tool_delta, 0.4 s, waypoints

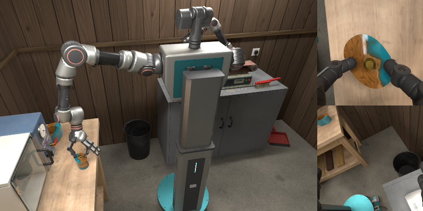R 196 492 1615, -83 54 -10, 6 27 96, 126, tips 0 -75 145, 23 74 147, 0 74 147, -23 74 147. L -439 878 811, 3 93 -38, -100 0 -7, 35, tips 0 27 145, 23 -102 129, 0 -26 147, -23 -102 129. Base. Camera 1852, 0 56 83, 100 0 0

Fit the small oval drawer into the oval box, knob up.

R500500500 L500500500500500500490t500495500i500500500m500505500r500500500 B500500500
